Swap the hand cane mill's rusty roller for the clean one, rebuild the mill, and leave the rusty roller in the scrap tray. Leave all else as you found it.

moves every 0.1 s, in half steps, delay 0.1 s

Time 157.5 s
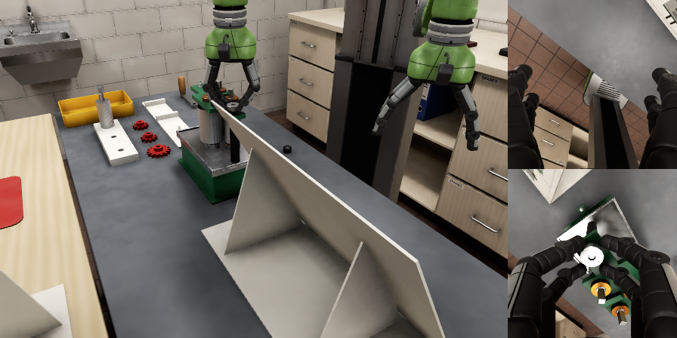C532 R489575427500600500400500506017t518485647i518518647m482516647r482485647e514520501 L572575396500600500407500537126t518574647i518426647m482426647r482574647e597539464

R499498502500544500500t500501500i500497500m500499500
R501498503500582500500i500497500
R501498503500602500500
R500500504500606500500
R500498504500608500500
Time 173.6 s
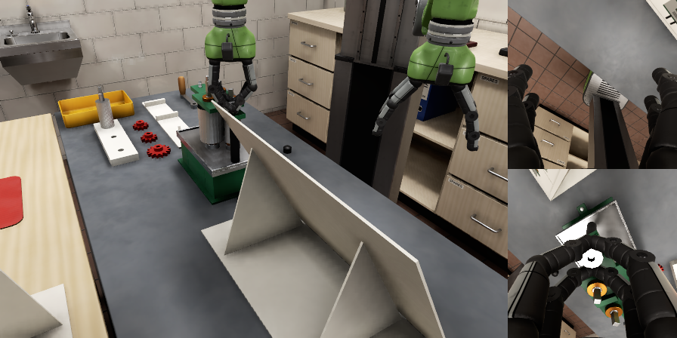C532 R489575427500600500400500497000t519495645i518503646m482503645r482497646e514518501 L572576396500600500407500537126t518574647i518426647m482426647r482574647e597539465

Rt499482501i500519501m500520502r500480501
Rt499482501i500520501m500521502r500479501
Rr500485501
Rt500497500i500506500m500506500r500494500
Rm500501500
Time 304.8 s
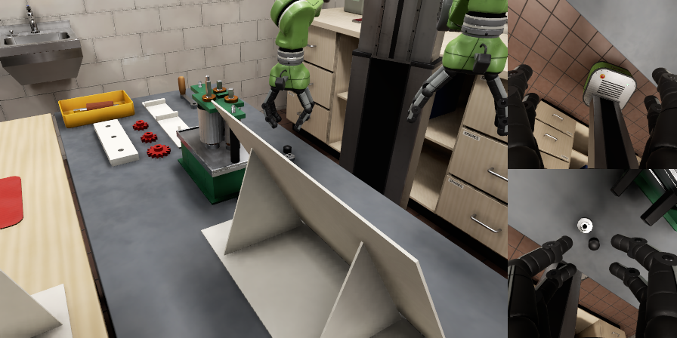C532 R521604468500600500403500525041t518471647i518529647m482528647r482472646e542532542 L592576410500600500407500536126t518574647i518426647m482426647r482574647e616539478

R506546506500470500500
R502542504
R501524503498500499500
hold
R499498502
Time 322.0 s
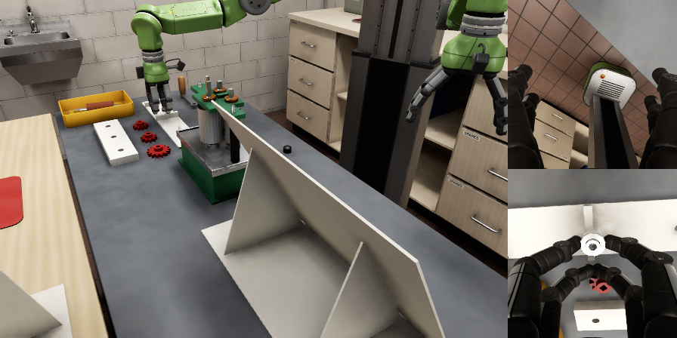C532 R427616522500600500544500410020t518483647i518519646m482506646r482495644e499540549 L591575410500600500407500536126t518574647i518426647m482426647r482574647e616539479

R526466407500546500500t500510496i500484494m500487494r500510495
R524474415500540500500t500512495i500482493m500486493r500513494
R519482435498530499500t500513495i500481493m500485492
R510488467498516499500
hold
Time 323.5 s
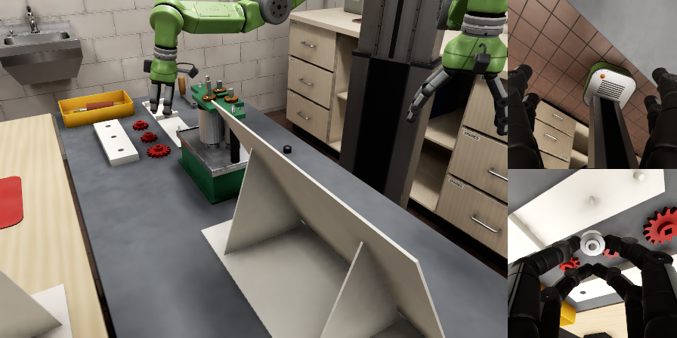C532 R433609501475597498508500400022t518482647i518519647m482506646r482494645e516549545 L592575410500600500407500536126t518574647i518426647m482426647r482574647e616539478

R509506501498500531500t500506498m500494497r500505498
R509506501498500531500t500507498m500493497
R508506502496500530500t500508497i500488496m500491496r500507497
R507506504495500532500t500509497i500487495m500490495r500509496
R510506503497500533500t500508497i500488496m500491496r500507496
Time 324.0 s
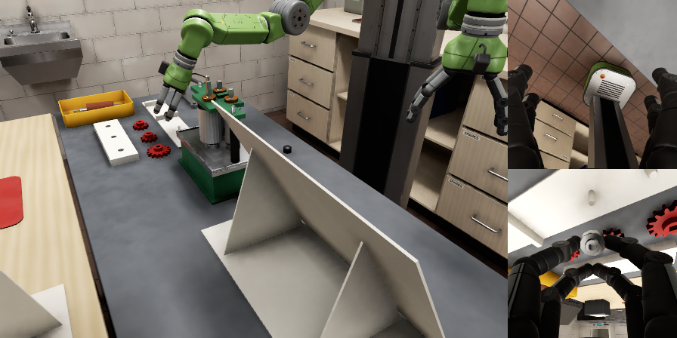C532 R434610501452587497508500400021t518482647i518519647m482506646r482494645e526555550 L592576410500600500407500536126t518574647i518426647m482426647r482574647e616539478

R510506503498500531500t500509497i500487495m500490495r500509496
R508506502498498531500t500511496i500485495m500488494r500510495
R508506502498500531500t500512496i500483494m500486493r500512494
R510508503496500530500t500510496i500485495m500488494r500510495
R508506502496500530500t500509497i500487496m500490496r500509497
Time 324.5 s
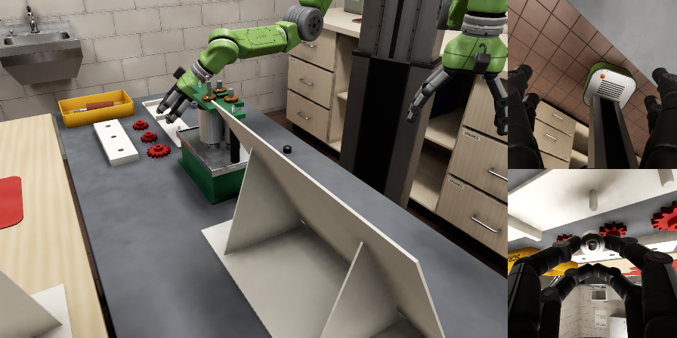C532 R436611501429570495508501400021t518482646i518519646m482506645r482494645e537561556 L592576410500600500407500536126t518574647i518426647m482426647r482574647e616539478

R508508502497500529500t500510496i500485494m500488494r500510495
R503514502498498520500t500509497i500487495m500490495r500509496
R503522502498498511500t500507497i500489496m500492496r500507496
R502516501t500506498i500492497m500495497r500504498
hold
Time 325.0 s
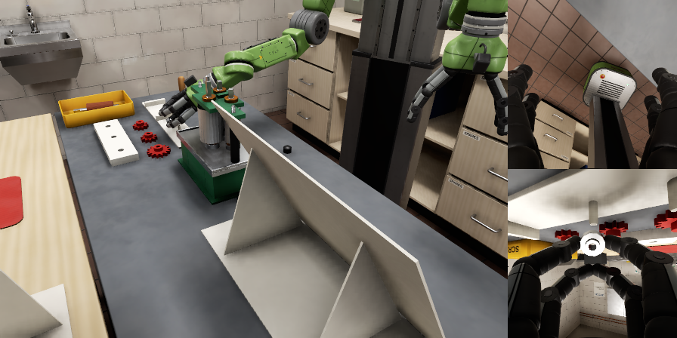C532 R437615501416554493508500400021t518482646i518519646m482506645r482494645e542565560 L592576410500600500407500536126t518574647i518426647m482426647r482574647e616539478

Ri500492498m500495498
hold
hold
hold
R500498504
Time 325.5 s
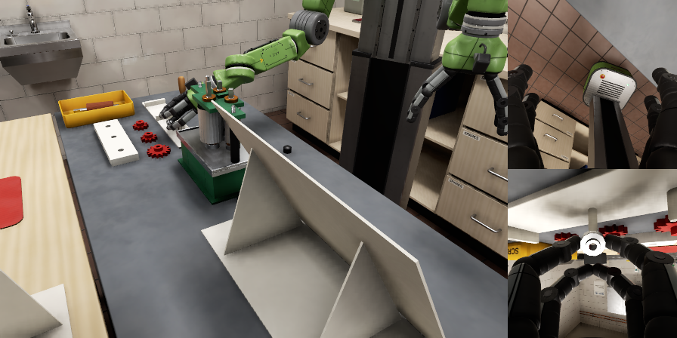C532 R437615501416554493508500400022t518482646i518520647m482506645r482494645e542565560 L592576410500600500407500536126t518574647i518426647m482426647r482574647e616539478

hold
hold
hold
R508500502
R515500502
R517498503500502500500
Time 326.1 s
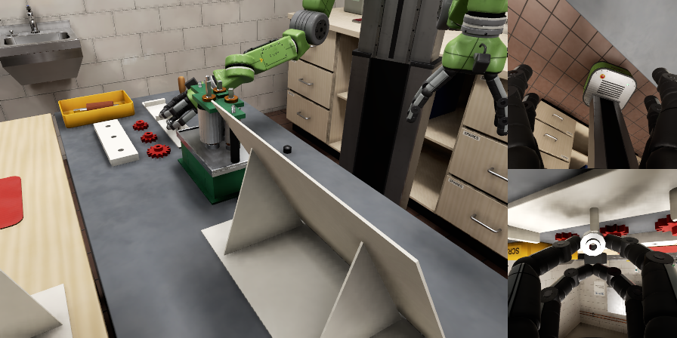C532 R437615502416554493508500400022t518482646i518520647m482506645r482494645e542565560 L592576410500600500407500536126t518574647i518426647m482426647r482574647e616539478

R516496500
R517498503
R517498503
R517496503i500489496m500492497r500506498
R515494502i500490497m500494498r500505499
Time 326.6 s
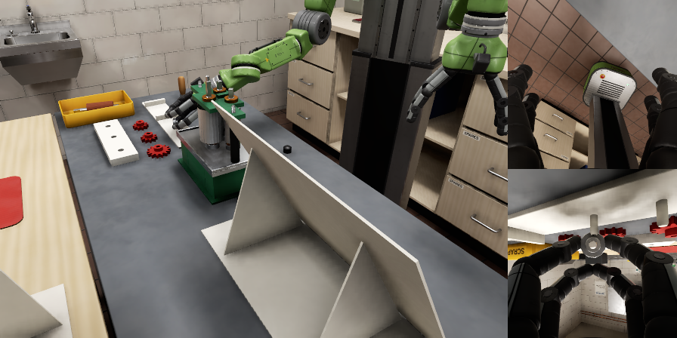C532 R441615502416554494508500400022t518482647i518520647m482506645r482494645e545565562 L592576410500600500407500536126t518574647i518426647m482426647r482574647e616539478

R515496502
R515496502i500491497r500505498
R512488503m500494497
R510480503
R508474502
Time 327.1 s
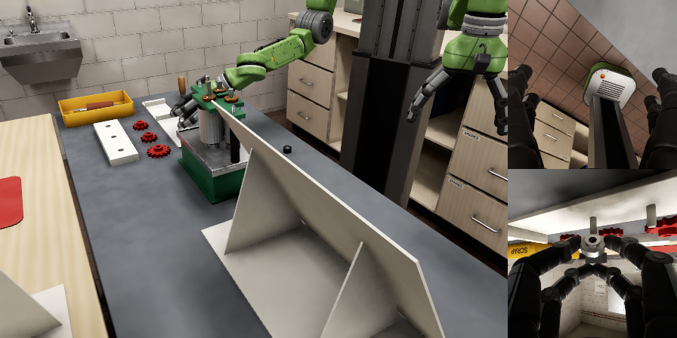C532 R445614502416554494508500400021t518482647i518520647m482506646r482494645e546565564 L592576410500600500407500536126t518574647i518426647m482426647r482574647e616539478

R508474502
R504482500
hold
hold
hold
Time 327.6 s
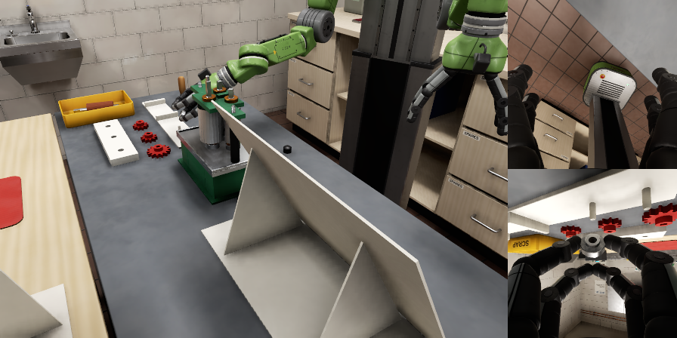C532 R446609502416554494508500400021t518482647i518520647m482506646r482494645e547564565 L592576410500600500407500536126t518574647i518426647m482426647r482574647e616539478

R514498524
R527496546
R536494558i500490497m500493497r500506497
R538494561
R538500561500500500500
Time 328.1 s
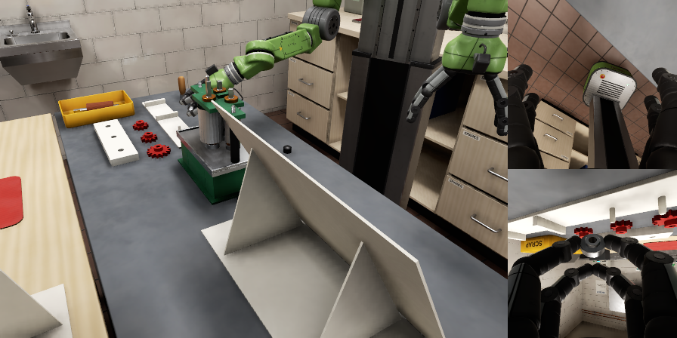C532 R451608511416554493508500400021t518482647i518520647m482506646r482494645e553564571 L592576410500600500407500536126t518574647i518426647m482426647r482574647e616539478

R534508554t500507498i500488496m500492496r500507497
R520522533t500506498i500490497m500493497r500506498
R509534517i500491497m500494497r500505498
R501538505
R501536503r500505498
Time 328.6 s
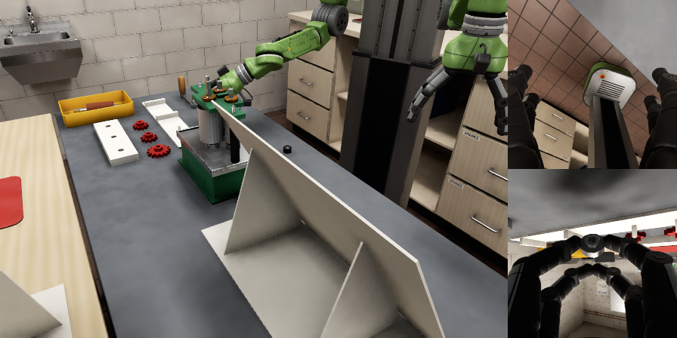C532 R457613520416554494508500400021t518482647i518519647m482506646r482494645e561563580 L592576410500600500407500536126t518574647i518426647m482426647r482574647e616539478

R502526501
R502516504
R502510504
R502510501
R500510500
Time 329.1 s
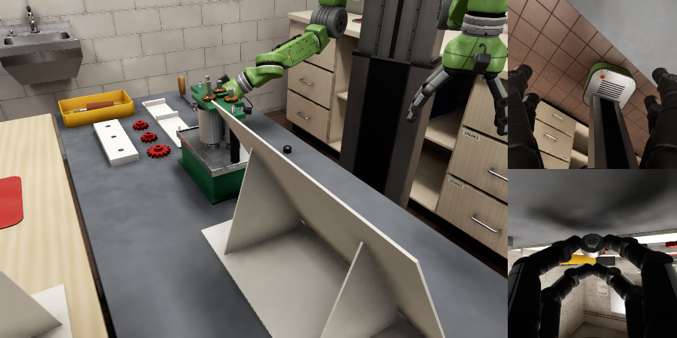C532 R457619520416554494508500400021t518482647i518519646m482506645r482494645e560564579 L592576410500600500407500536126t518574647i518426647m482426647r482574647e616539478

R500510500
hold
hold
Rt501507498i500490497m500493497r500507497
R501502503t501506498i500492498m500494498r500505498
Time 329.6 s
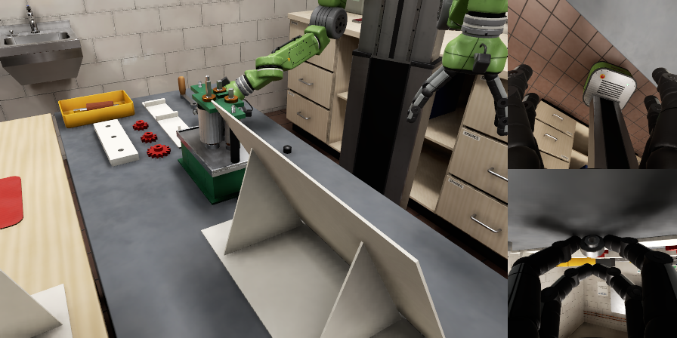C532 R457621520416554494508500400021t518482647i518519646m482506645r482494645e560564579 L592576410500600500407500536126t518574647i518426647m482426647r482574647e616539478

Rt500505498i500494498m500496498r500504498
Rt500501499i500498499m500498499r500501499
Rt500499500i500501500m500501500r500499500
Rt500499500i500501500m500501500r500499500
Rt500498500i500502500m500502500r500498500
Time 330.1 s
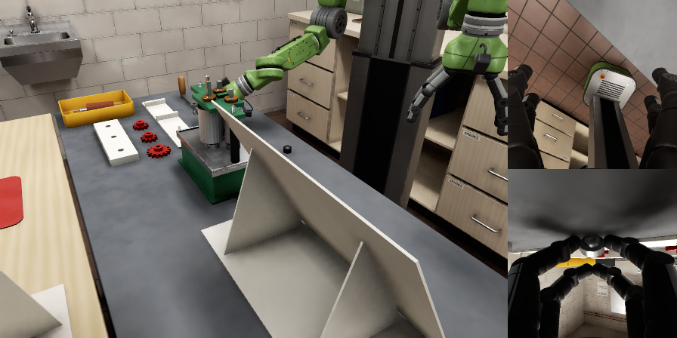C532 R457621520416554494508500400024t518480647i518520646m482507646r482493645e560564579 L592576410500600500407500536126t518574647i518426647m482426647r482574647e616539478

Rt500497500i500503500m500502500r500497500
Rt500494500i500507500m500508500r500492500
Rt500488500i500514501m500518501r500482501
Rt500488500i500515501m500517501
Rt500490500i500514501r500488501
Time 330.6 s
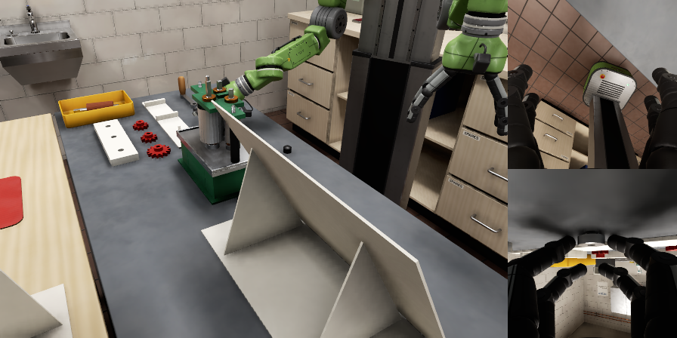C532 R457621520416554494508500400039t518472647i518527646m482518646r482482646e560564579 L592576410500600500407500536126t518574647i518426647m482426647r482574647e616539478

Rt501500500i500511500m500506500r500494500
Rt500505500i500508500r500497500
Rt500506500
Ri500498501
R501496503i500492501
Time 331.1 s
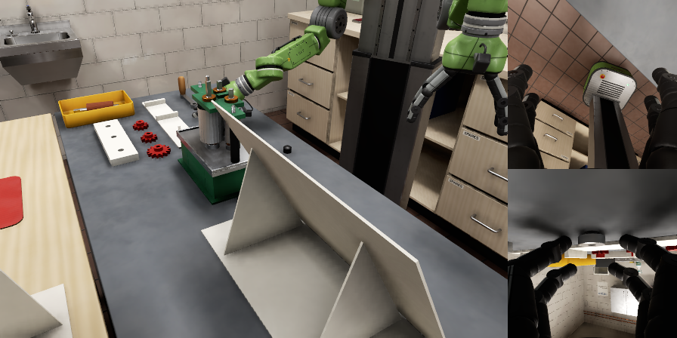C532 R457621520416554494508500400051t518471647i518537646m482527647r482473646e560564579 L592576410500600500407500536126t518574647i518426647m482426647r482574647e616539478

R501478503t500503499i500496500m500496499r500504499
R499462502499500497500t500508498i500489498m500489497r500511497
R497466501500500488500t500513497i500485496m500482495r500518495
R496480502502500480500t500498501i500496500m500504501r500496501
R497490501501500478500r500491503
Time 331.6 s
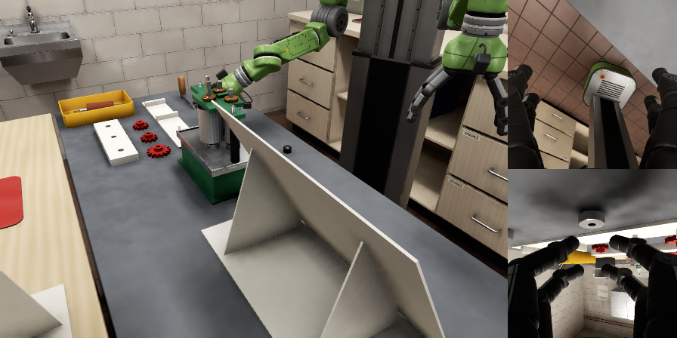C532 R457615520420559494508500400027t518481644i518524644m482515644r482484643e560563579 L592576410500600500407500536126t518574647i518426647m482426647r482574647e616539478

R497494501502500476500
R496496500502500476500
R495496501502500473500
R496498502502500473500
R497496501502500476500
